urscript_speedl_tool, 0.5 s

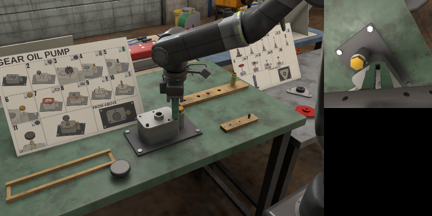R 29 470 704, 0 100 0, -6 0 -100, 8. Camera 1401, -1 54 84, 100 3 0

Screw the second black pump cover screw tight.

speedl(in_tool([0.000, 0.000, 0.000, 0.00, 0.00, 0.11]), a=5)
rq_move(201)
